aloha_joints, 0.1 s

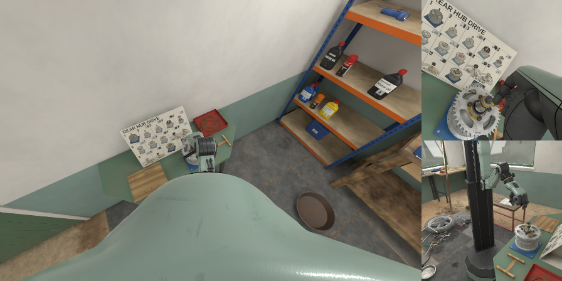R joints 0 -5 133 11 -92 -15, 483 60 281, 0 0 -100, 95 32 0, 41, tips 20 15 142, 19 97 143, 8 52 90, -13 48 80. Torso joints 827. Base. Head -3 58. Camera 99 -4 992, 53 -3 -85, -5 -100 0
[-0.006, -0.092, 2.321, 0.191, -1.610, -0.255, 0.36, 0.020, 0.015, 0.142, 0.019, 0.097, 0.143, 0.008, 0.052, 0.090, -0.013, 0.048, 0.080, 0.827, 0.000, 0.000, 0.000, -0.055, 1.013]

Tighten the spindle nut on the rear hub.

done
